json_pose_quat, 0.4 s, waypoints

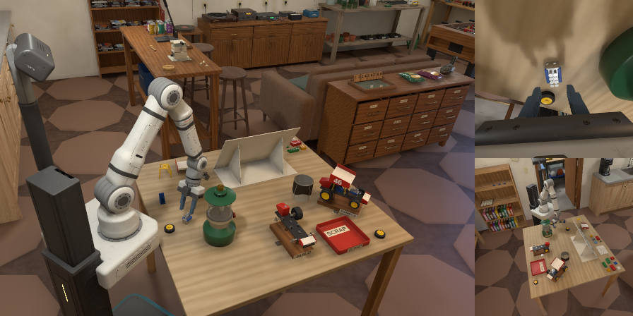R 349 -90 71, -34 1 -94, -1 -100 0, 44. Base. Camera -616 -899 1148, 73 43 -54, 53 -85 5
{"arm": {"position": [0.349, -0.090, 0.071], "rotation": [0.002, -0.985, 0.006, 0.174], "gripper": 0.044}, "base": [0.000, 0.000, 0.000]}

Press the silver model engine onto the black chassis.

{"arm": {"position": [0.349, -0.090, 0.056], "rotation": [0.002, -0.985, 0.008, 0.174]}}
